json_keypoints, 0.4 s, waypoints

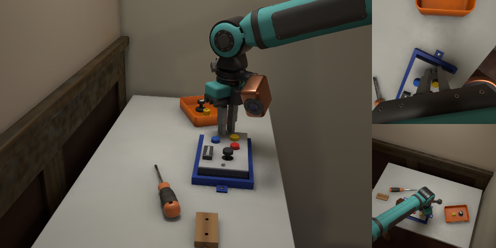R 740 -116 53, 0 0 -100, -57 -82 0, 17. Camera 498 747 470, 34 -84 -42, -92 -39 3
{"arm": {"points": [740.3, -115.3, 172.6, 750.7, -100.5, 52.5, 729.8, -131.0, 52.6]}}

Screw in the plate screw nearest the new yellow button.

{"arm": {"points": [741.0, -115.6, 172.3, 746.4, -107.7, 52.3, 735.0, -124.1, 52.4]}}
